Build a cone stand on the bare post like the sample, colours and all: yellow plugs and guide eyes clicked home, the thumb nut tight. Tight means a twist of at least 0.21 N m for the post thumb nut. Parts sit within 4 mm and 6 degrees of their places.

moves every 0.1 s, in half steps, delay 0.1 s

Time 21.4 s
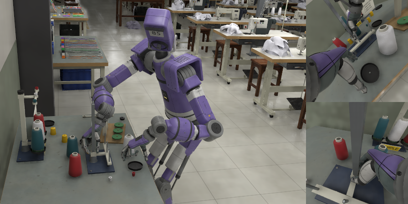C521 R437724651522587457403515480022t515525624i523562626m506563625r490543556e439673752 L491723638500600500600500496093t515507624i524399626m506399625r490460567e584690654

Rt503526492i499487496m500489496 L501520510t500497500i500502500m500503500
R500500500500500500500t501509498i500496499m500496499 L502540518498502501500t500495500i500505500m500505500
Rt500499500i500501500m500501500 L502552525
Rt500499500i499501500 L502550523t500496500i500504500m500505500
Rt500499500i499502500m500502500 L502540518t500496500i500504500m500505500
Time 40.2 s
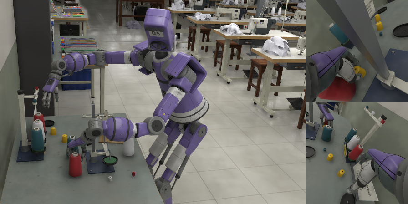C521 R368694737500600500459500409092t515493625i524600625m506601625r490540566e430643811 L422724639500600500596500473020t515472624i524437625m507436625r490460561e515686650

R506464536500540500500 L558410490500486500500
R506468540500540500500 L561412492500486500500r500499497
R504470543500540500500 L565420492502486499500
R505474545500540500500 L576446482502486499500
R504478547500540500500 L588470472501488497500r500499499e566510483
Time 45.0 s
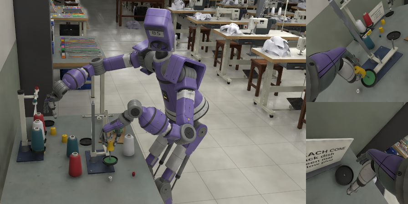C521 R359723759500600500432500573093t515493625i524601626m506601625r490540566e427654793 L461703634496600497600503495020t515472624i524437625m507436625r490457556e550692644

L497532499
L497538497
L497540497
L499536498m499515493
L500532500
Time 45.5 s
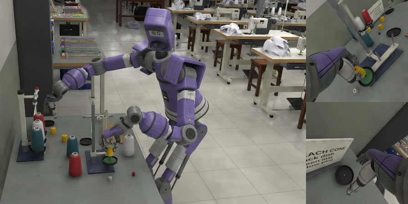C521 R359723759500600500432500573093t515493625i524601626m506601625r490540566e427654793 L460712633496600497600504495020t514472624i524437625m507436625r490457556e551694646

L501532502
L500532500
L501536502
L501536502
L501524502
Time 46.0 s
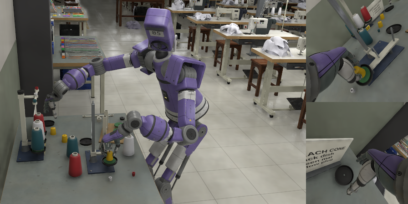C521 R359723759500600500432500573093t515493625i524601626m506601625r490540566e427655793 L460717633496600497600504495020t514472624i523438625m507436625r490457556e553695648

hold
L503508501
L500502500
L500500500
L500496500
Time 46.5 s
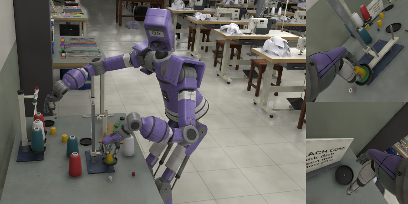C521 R359723759500600500432500573093t515493625i524601626m506601625r490540566e427655793 L460718633496600497600504495020t514472624i523438625m507436625r490457556e553695648

hold
hold
Lt504473490
hold
hold
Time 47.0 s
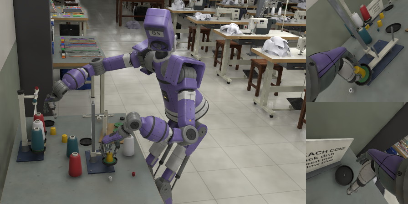C521 R359723759500600500432500573093t515493625i524601626m506601625r490540566e427654793 L460717633496600497600503495020t514472624i523438625m507436625r490457556e553695648

R494522496500502500500t500504500i500496500m500495500 Lt501486496i499506498m499508497
R490544491 Lt499500500i500501500m500501500
R487556486t500504500i500496500m500495500 Lt500501500i500499500m500499500
R485550486t500503499i500497499m500495500 Lt500501500i500498500m500498500
R488540489t500504500i500496500m500495500 Lt500501500i500498500m500498500
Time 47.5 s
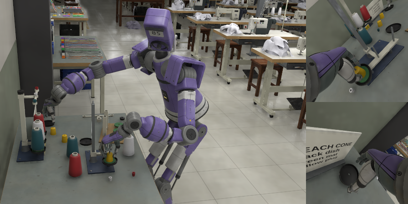C521 R356733757501600500433500574082t515498625i524595626m506595625r490540566e427659785 L460717633496600497600503495024t514474624i524436625m506434625r490457556e553695648

R493526492t500504500i500496500m500495500 Lt500502500i500498500m500498500
Rt499506500i500495500m500495500 Lt500508500i500491500m500492500r500501504
R499506498m500495500 Li500491500m500492500r500502506
Rt500504500i500496500m500495500 Lr500503507
Rt500502500i500499500m500499500 Lt501502500i500497500r500501505
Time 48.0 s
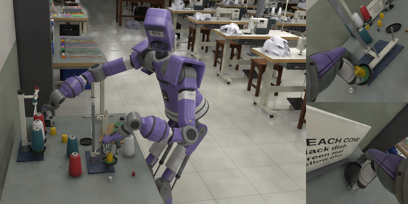C521 R355736756500600500433500574071t515503624i524590625m506590625r490540566e428661782 L460717633496600497600504495041t514481624i524426625m506425626r490459562e553695648

Rt501508500i500497500m500497500r500500498 Lr500501504
Rt501514500i500494500m500494500r500500497
Rt501515500i499493500m500492500
Rt500516500i499491501m500490500r500500497
Ri499491500r500500497
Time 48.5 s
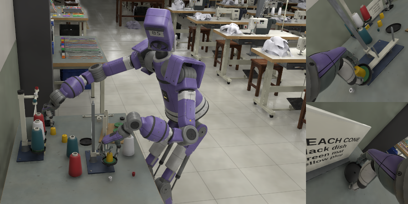C521 R355736756500600500433500574069t515506624i524589625m506589625r490541562e428661782 L460717633496600497600504495042t515482624i524425625m506425626r490460566e553695648

hold
Rr500501497
hold
R501500497 L500498500
R503492497m500491499r500501497 L500486500e494502500
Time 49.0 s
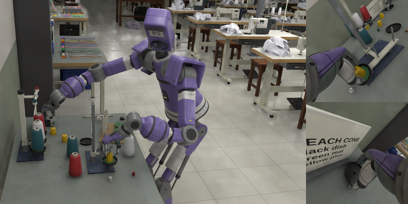C521 R355736756500600500433500574068t515505624i524589625m506589625r490541559e428661782 L460717633496600497600504495042t515482624i524425625m506425626r490460566e553695648

R509480495500496500500 L498466501
R526458491500486500500 L487438500501500497500
R546440480500474500500e496464569 L480416498503500497500
R562428470499466498500 L482414498503500497500
R569428461499462498500 L493432498503500497500
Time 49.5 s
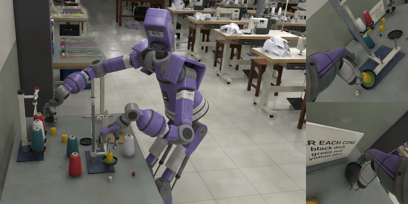C521 R364725752500600500422499562068t515505624i524588625m506588625r490542556e427655794 L457701633498600499600502495042t515482624i524425625m506425626r490460566e544691643

R573432454499460498500 L508454499
R575440447499460498500 L522472501501500497500
R576448438501460497500 L518488502
R577454429499460498500e496482499
R574464426499462498500e494486487
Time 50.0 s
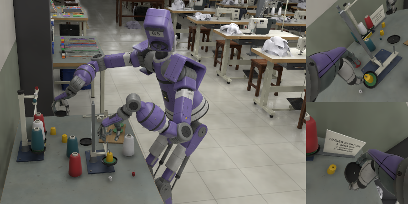C521 R383710737500600500405499532068t515505624i524588625m506588625r490542556e428650802 L460695633499600500600501495042t515482624i524425625m506425626r490460566e544688640

R577468423499460498500e492492477
R577478423502460499500e491500469
R576482421500460500500e490500465 L502500499
R576486421499460498500t502516499r500501499e490500459
R577490423499462498500e491502456
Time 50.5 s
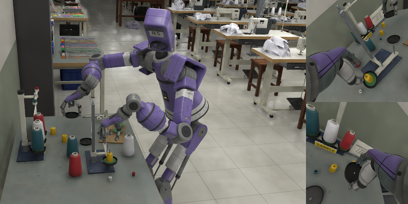C521 R402704717500600500400500497068t515505624i524588625m506588625r490543556e426649794 L460695633500600500600500495042t515482624i524425625m506425626r490460566e544688640

R579492424499462498500e494506451
R580494426500462500500e495506449
R583498427500460500500e496508444
R583500427500460500500e497508442
R585502428499460498500e501508441
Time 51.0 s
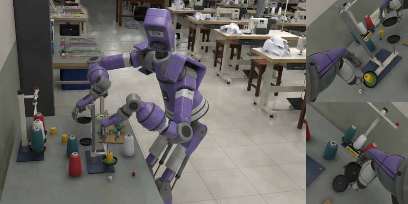C521 R423703698499600501407500463068t516505624i524588625m506588625r490543555e424651780 L460695633500600500600500495042t515482624i524425625m506425626r490460566e544688640

R586502432499462498500e504508439
R587504434499462498500e506510439
R581506440500464500500t499516500e508510442 L500502500
R561504456500472500500e508506455
R541504471500482500500e505504473
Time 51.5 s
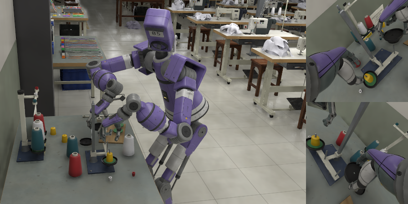C521 R444704683499600501423500436068t515505624i524588625m506588625r490543555e426653765 L460695633500600500600500495042t515482624i524425625m506425626r490460566e544688640

R521502486
R507502495497496499500
R500500500
hold
hold
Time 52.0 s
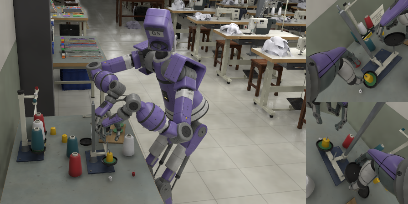C521 R446704681500600500426500433068t515505624i524588625m506588625r490543555e426653764 L460695633500600500600500495042t515482624i524425625m506425626r490460566e544688640

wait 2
R506502492503500501500
R514504485
R517506481504500501500
R514508485t502516499
R507508491503500501500
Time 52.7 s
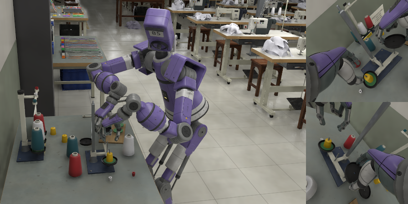C521 R449705678499600502426501433068t515505624i524588625m506588625r490543555e428654758 L460695633500600500600500495042t515482624i524425625m506425626r490460566e544688640

R505510496
R503512497
R502518499
R500528500
R500540500e504516501
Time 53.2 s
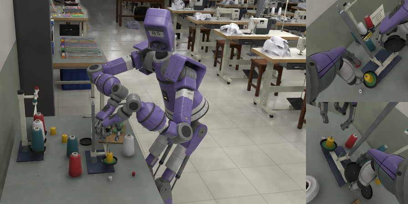C521 R450708677499600503426501433068t516505624i524588625m506588625r490543555e429656758 L460695633500600500600500495042t515482624i524425625m506425626r490460566e544688640

R500558500e508524499
R500568500t500516500e511530502
R501558502
R500536500
R500518500
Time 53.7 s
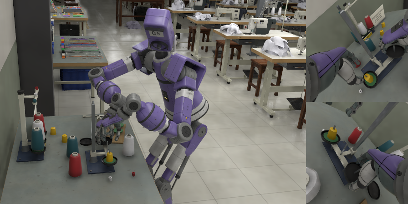C521 R450722677499600503426501432068t515505624i524588625m506588625r490543555e431662758 L460695633500600500600500495042t515482624i524425625m506425626r490460566e544688640

R500506500
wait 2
R500500500t500508500i500496500m500496499 Li500499500m500499500
R500498500t500499500i500499500m500499500
Ri500501500m500501500
R500494500t500499500i500502500m500502500 L501500502
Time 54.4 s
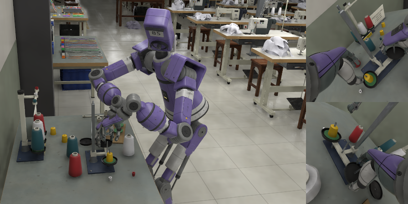C521 R450723677499600503426501433071t515503624i524589625m506588625r490543555e431663758 L460695633500600500600500495043t515482624i524424625m506424626r490460566e544688640

R500484500t500499500i500503500m500503500 L505498513
R497470503500496500500t500498500i500503500m500503500 L509496531502500499500
R489452518500484500500t500493500i500508500m500508500r500498504 L514500559508500499500
R478438539500470500500t500493500r500497506e468448562 L518506583516498499500
R458448561500464500500r500498507e466442597 L518510600523498498500
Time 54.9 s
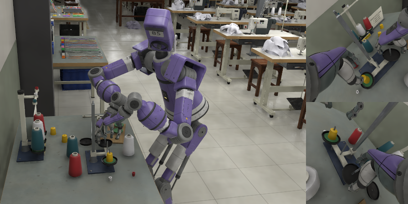C521 R448716679499600502431501427082t515498624i524596625m506595625r490542557e427657764 L462694641500600503600500496043t515482624i524424625m506424626r490460566e545691643

R439468574499460498500r500499506e474446621 L513514605527498499500
R423486571499460498500r500500504e488454625 L503520607527500499500
R412490562499460498500r500500503e498454611 L494526604527500499500
R403492551499460498500e504454583 L484530601527498499500
R401490543499460498500t500501500 L475534600527498499500
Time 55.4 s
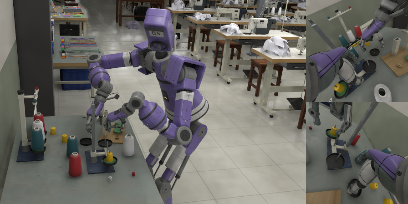C521 R431709696499600502460501408089t515495624i524598625m506598625r490540565e424644791 L463699669500597525600501497043t515482624i524424625m506424626r490460566e545700656

R395482534500458500500 L466536598527498499500e479532569
R395480526500460500500 L460538592527498499500e479528569
R393474520500460500500 L454540588527498499500e479524567
R394470518499460498500 L450542587525498500500e483514548
R398466512499460498500 L449542583525498500500e485508529
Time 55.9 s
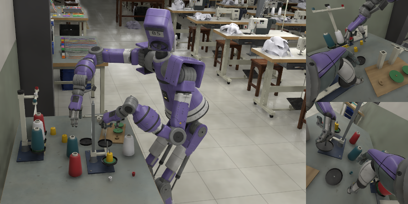C521 R404704703499600501495501400088t515496624i524598625m506598625r490540566e424638795 L454708694501588548600500499043t515482624i524424625m506424626r490460566e540707672

R408468509499462498500 L452540576523498500500e487500506
R432474505498468501500 L465532557518498502500e493496492
R454482501498480501500 L481522536511498502500e499494485
R477492502501490502500 L493510517e502496489
R492498501 L498502505503500501500
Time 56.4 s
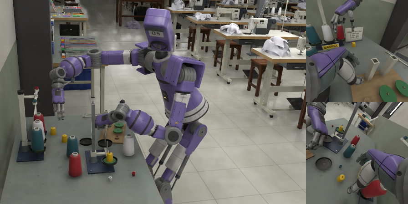C521 R386698705500600500521500402088t515496624i524598625m506598625r490540566e423640785 L445716710500579561600500500043t515482624i524424625m506424626r490460566e538706671

L500500500
hold
hold
hold
L501508516t500495500i500505500m500506500
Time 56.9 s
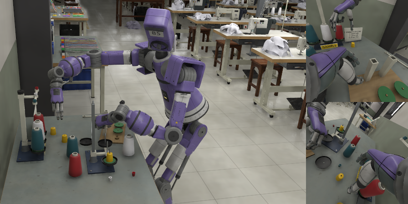C521 R385698705499600500521500402088t515496624i524598625m506598625r490540566e423640785 L445716710500579561600500500043t515482624i524424625m506424626r490460566e538706671

L502518537
L503524550t500495500m500506500e504506518
L503524550t500496500i500504500m500506500e504502505
L502520535t500496500i500504500m500506500e503502501
L500514525i500504500m500506500
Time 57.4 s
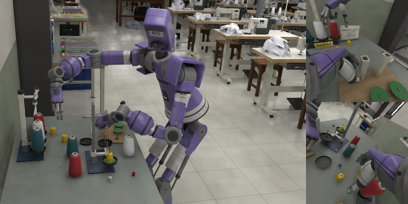C521 R385698705499600500521500402088t515496624i524598625m506598625r490540566e423640785 L445722720500579561600500500028t515475624i524431625m506433626r490460566e539707674

L500506513t500496500i500504500m500506500
Lt500496500i500504500m500506500
Lt500496500i500504500m500503499
Lt500501500i500504500m500500499
Li500504500
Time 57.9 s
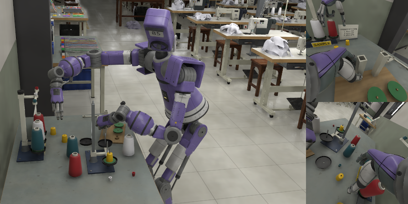C521 R385698705499600500521500402088t515496624i524598625m506598625r490540566e423640785 L445722722500579561600500500020t515472625i524437625m506438626r490460566e539707675

Li500502500
L500498500t500490498i499502499m500505499
L500488500t501482495i499506498m499508497r500500497
L500472500t502477493i498509497m499511496
L499458496m499511495r500500497
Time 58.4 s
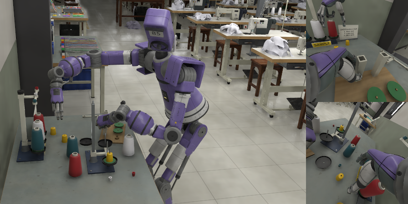C521 R385698705499600500521500402088t515496624i524598625m506598625r490540566e423640785 L445720722500579561600500500017t515470624i524438625m506438625r490460563e538707675

L499448492500498500500i498510497m500512495r500500497
L499432479i499510496
L498414465502496499500m500511495r500500497
L499402454502494499500
L500398451500494500500i499509497r500499497
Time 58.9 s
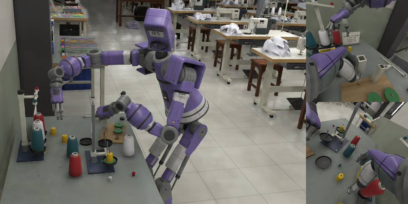C521 R385698705499600500521500402088t515496624i524598625m506598625r490540566e423640785 L445699714497579562600500504017t515471624i524439625m507439625r490460559e532704670

L499396449500496500500
L499398449499496498500
L499398448499494498500r500499499
L499400448500494500500
L501398447500494500500
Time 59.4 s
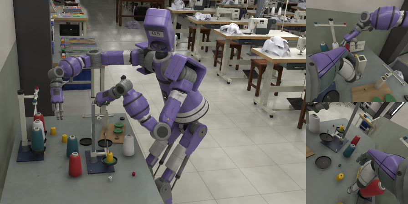C521 R385698705499600500521500402088t515496624i524598625m506598625r490540566e423640785 L445675702495579561600500508017t515470624i524439625m507439625r490459557e519695659

L502398444500494500500r500499499e454436446
L501404442e468426433
L502406438500496500500e483414419
L500412432500494500500e500412420
L498416422500492500500e509414427
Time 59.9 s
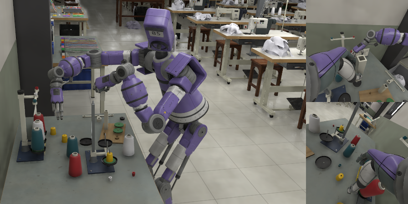C521 R385698705499600500521500402088t515496624i524598625m506598625r490540566e423640785 L445648685492579561599500514017t515470624i524439625m507439625r490458556e511675642

L495430413500494500500e509434448
L491444401502494499500
L486462393500494500500
L484476393500494500500
L482486394500494500500
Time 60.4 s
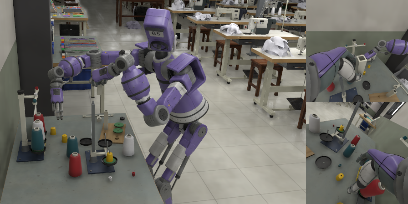C521 R385698705499600500521500402088t515496624i524598625m506598625r490540566e423640785 L442638662489579561598500518017t515470624i524439625m507439625r490458556e514662632

L482492398500494500500
L484500423
L489502449498496501500
L494502477
hold
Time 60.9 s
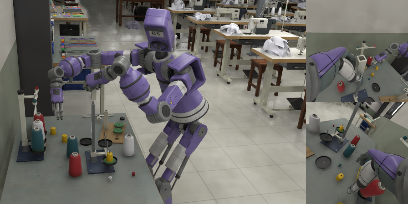C521 R385698705499600500521500402088t515496624i524598625m506598625r490540566e423640785 L439637644487579560598500521017t515470624i524439625m507439625r490458556e515657629

hold
hold
hold
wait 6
L498502511499502498500
L495504521499502496500m499512494r500499500
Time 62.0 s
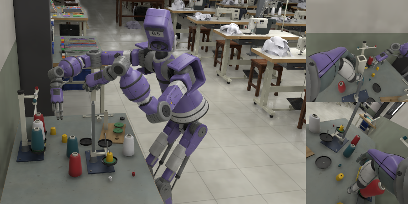C521 R385698705499600500521500402088t515496624i524598625m506598625r490540566e423640785 L439637645488579560598499521017t515470624i524439625m507439625r490458556e515657629

L493504523499502496500
L496506518499502496500
L498508511
L498510507499502498500
L499516503
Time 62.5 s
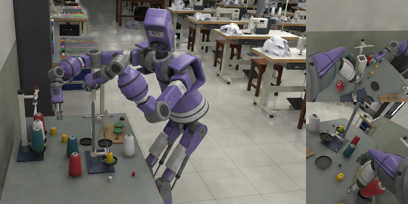C521 R385698705499600500521500402088t515496624i524598625m506598625r490540566e423640785 L438639649491580559598497520017t516471624i524439625m507439625r490457556e514658631

L499524503
L500526500
L500526500
L499526498
L500534500
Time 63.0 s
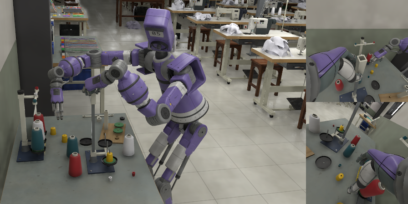C521 R385698705499600500521500402088t515496624i524598625m506598625r490540566e423640785 L438645649491580559598497519017t516471624i524439625m507439625r490457556e516662631

L500554500
L502578499
L500594500
L500602500
L500600500
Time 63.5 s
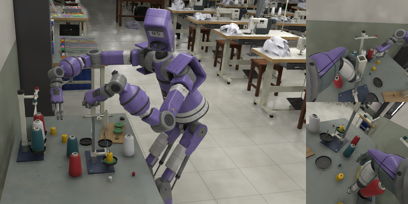C521 R385698705499600500521500402088t515496624i524598625m506598625r490540566e423640785 L438665649491580559598497519017t516471624i524439625m507439625r490457556e523673634

L500600500
L500600500
L501602502
L500604500i498508498
L500602500
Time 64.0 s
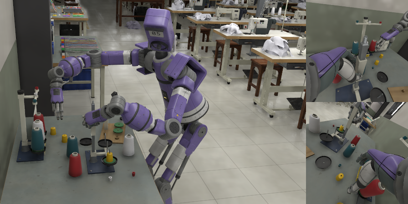C521 R385698705499600500521500402088t515496624i524598625m506598625r490540566e423640785 L438691649491580559598497519017t516471624i524439625m507439625r490457556e531684640

L500590500
L502578499
L502556499
L501536502
L501514502
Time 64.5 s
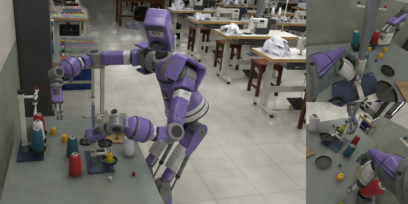C521 R385698705499600500521500402088t515496624i524598625m506598625r490540566e423640785 L438708649491580559598497519017t516470624i523439625m507439625r490457556e535690644

L500504500
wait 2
Lt501484495i499506498m499509496
L501498497t500495499i500502500m500503499
Lt500501500i500499500m500499500
L501498496t500501500i500499500m500499500
L502494489t500502500i500498500m500499500
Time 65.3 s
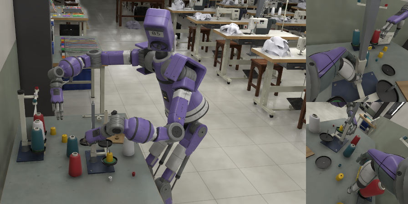C521 R385698705499600500521500402088t515496624i524598625m506598625r490540566e423640785 L438709649491580559598497519020t516472624i524437625m507437625r490457556e535690644

L507488477t500502500i500498500m500498500
L525480462t500505500i500494500m500493500r500501501
L546476456t500510500i500489500m500488500r500502505
L579476471t500508500i500490500r500503507
L598482496r500502507
